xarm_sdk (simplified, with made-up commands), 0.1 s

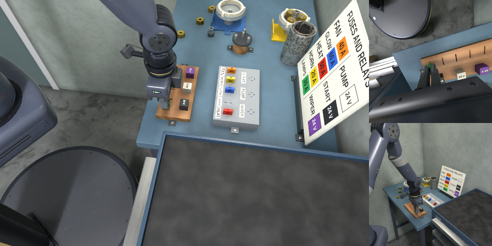R 370 -244 47, -1 0 -100, 84 54 0, 6. Base. Camera 86 -571 605, 40 37 -84, 66 -75 -1
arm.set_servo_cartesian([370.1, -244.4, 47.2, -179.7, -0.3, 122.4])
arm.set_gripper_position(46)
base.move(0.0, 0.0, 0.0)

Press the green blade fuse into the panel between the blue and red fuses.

arm.set_servo_cartesian([379.2, -254.1, 67.0, -179.8, -0.2, 122.4])
arm.set_gripper_position(0)
